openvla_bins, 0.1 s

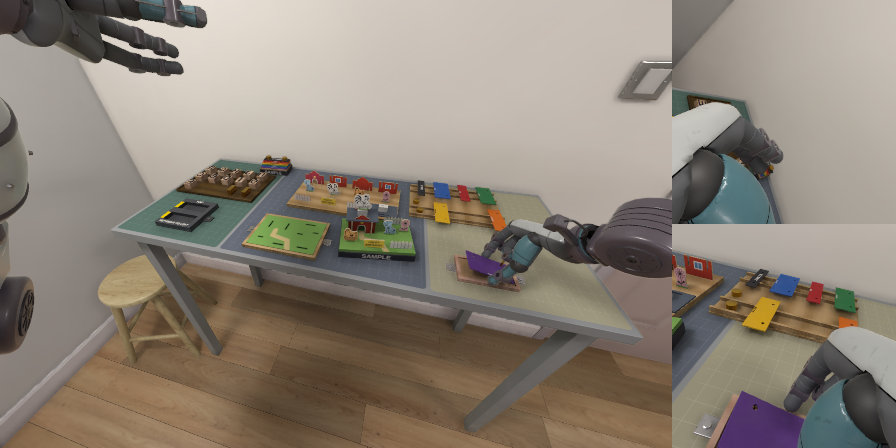R 358 94 565, -35 68 64, 29 -57 77, 40, tips 22 17 153, 22 100 154, 8 54 92. L -227 -266 355, 72 -25 65, 69 13 -71, 119, tips 21 14 152, 30 -130 154, 6 -130 154. Base. Camera 455, 0 -79 -62

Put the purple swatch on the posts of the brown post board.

128 128 128 129 127 127 86 128 128 128 128 128 128 128 128 128 128 128 128 128 128 128 255 128 128 128 128 128 128 128 128 128 128 128 128
